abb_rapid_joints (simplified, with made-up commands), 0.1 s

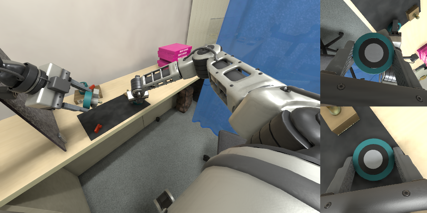R joints 93 36 -119 83 -123 51 -99, 616 -250 21, 56 -15 -82, -26 -97 0, 61. L joints 92 29 -79 96 -87 66 -63, 493 -14 213, 22 -53 -82, 70 -49 51, 61. Torso joints 320. Base. Camera 107 -50 440, 60 -44 -67, -59 -80 0
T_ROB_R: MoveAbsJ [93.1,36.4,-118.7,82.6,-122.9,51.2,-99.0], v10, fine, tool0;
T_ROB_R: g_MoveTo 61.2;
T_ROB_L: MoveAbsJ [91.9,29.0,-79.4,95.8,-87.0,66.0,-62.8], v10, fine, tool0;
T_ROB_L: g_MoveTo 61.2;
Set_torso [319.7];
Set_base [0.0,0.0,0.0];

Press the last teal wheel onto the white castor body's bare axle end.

T_ROB_R: MoveAbsJ [94.4,36.9,-118.4,83.5,-121.9,52.2,-99.8], v60, fine, tool0;
T_ROB_R: g_MoveTo 51.2;
T_ROB_L: MoveAbsJ [90.8,30.0,-78.9,96.4,-87.4,64.2,-61.6], v50, fine, tool0;
T_ROB_L: g_MoveTo 51.2;
Set_base [0.1,0.1,0.0];
